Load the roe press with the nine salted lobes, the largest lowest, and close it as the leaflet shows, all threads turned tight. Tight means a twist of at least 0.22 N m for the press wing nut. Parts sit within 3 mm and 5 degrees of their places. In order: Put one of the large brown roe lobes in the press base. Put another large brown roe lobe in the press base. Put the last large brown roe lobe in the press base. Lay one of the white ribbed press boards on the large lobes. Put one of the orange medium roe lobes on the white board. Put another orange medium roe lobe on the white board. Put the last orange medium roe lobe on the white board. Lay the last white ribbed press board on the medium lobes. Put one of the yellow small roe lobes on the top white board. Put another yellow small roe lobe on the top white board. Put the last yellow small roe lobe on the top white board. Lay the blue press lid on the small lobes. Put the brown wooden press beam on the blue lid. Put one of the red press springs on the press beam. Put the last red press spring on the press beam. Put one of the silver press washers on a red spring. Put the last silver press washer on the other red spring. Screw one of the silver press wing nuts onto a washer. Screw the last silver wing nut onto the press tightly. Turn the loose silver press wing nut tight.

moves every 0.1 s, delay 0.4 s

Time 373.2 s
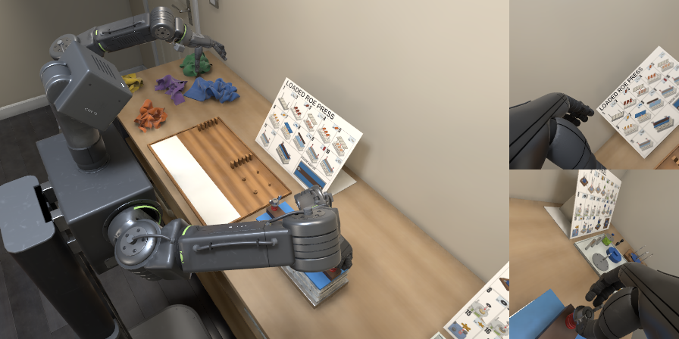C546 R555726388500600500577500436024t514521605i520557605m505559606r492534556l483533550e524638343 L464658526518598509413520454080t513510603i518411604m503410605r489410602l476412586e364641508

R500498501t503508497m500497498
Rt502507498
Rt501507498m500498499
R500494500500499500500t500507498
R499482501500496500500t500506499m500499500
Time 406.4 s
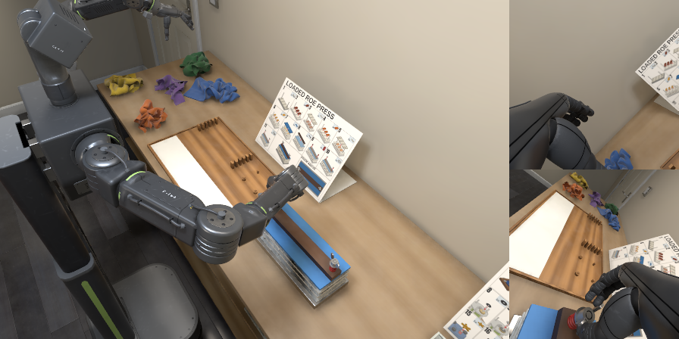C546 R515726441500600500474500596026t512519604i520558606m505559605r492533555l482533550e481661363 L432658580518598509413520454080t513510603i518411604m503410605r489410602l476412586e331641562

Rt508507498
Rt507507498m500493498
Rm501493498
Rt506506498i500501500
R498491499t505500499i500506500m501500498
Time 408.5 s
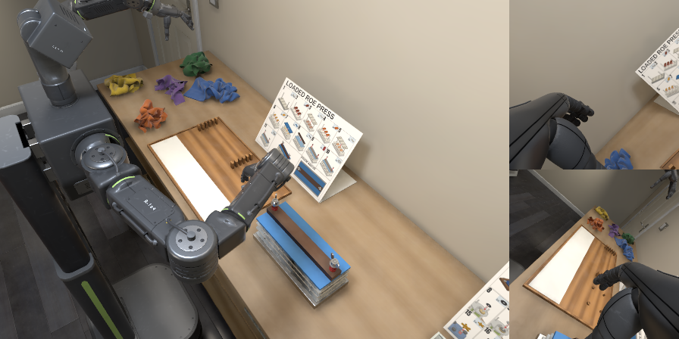C546 R499703430500600500455500589081t512489603i520589604m506590606r492533555l482533550e470656349 L432658580517598509413520454080t513510603i518411604m503410605r489410602l476412586e331640562

hold
R499500499
hold
hold
R499499499
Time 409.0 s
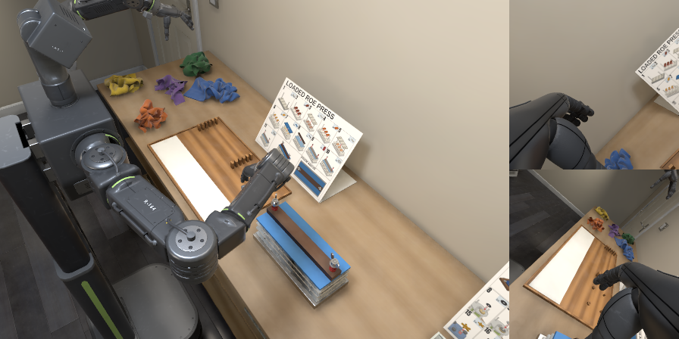C546 R498703430500600500455500589081t512489603i520589604m506590606r492533555l482533550e470656349 L431658580518598509413520454080t513510603i518411604m503410605r489410602l476412586e331641562

hold
hold
hold
hold
hold
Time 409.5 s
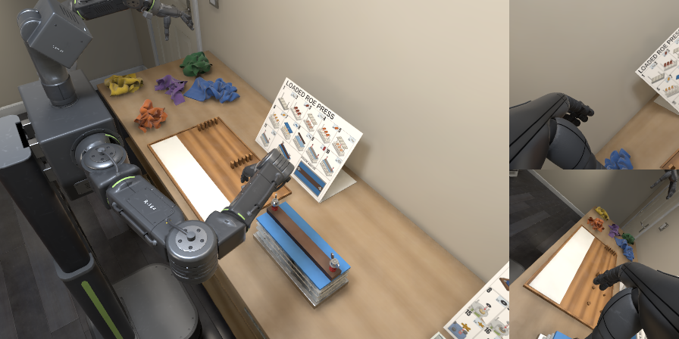C546 R498703430500600500455500589081t512489603i520589604m506590606r492533555l482533550e470656349 L432658580518598509413520454080t513510603i518411604m503410605r489410602l476412586e331641562

done
